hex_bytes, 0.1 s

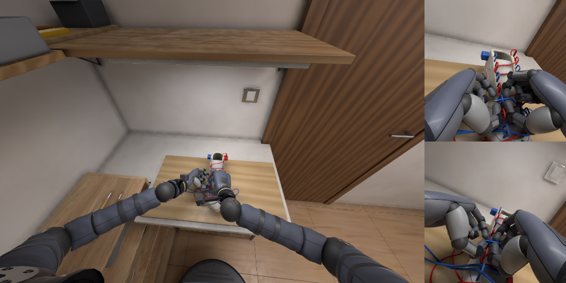R 1 605 354, -28 86 43, 7 -43 90, 0, tips 18 36 106, 19 53 108, 7 44 67, -10 41 60, -22 40 55. L -13 612 351, 81 59 0, 2 -3 -100, 5, tips 17 -32 106, 18 -61 108, 7 -43 74, -10 -40 66, -21 -39 59. Base. Camera 1561, 0 70 71, 100 0 0

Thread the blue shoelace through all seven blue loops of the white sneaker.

800800800800800800FFF8008008008008008008008008008008008008008008008017FF7F8800800800FFF8007DF80080881F801800800800800800800800800800800800800
